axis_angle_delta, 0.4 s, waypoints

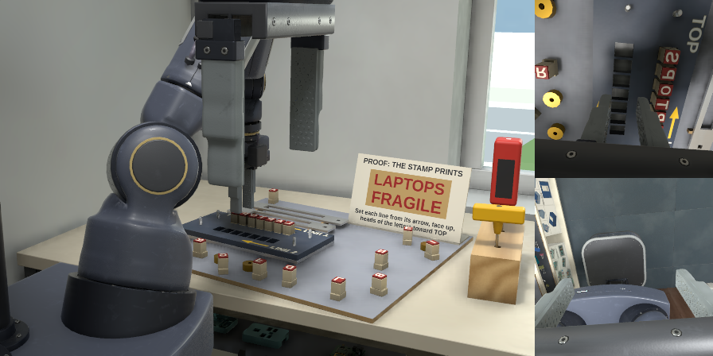R 364 -98 337, 0 0 -100, 0 -100 0, 110. L -1 568 82, 0 1 -100, 15 99 1, 27. Base. Camera 553 -505 427, -41 88 -24, 90 43 1

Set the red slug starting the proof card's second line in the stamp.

right position: 0.0 0.0 0.0; rotation: 0.90 -0.39 0.19 0.1
left position: 9.9 -13.3 -1.0; rotation: -1.00 -0.06 -0.04 0.3
base: 0.0 0.0 0.0
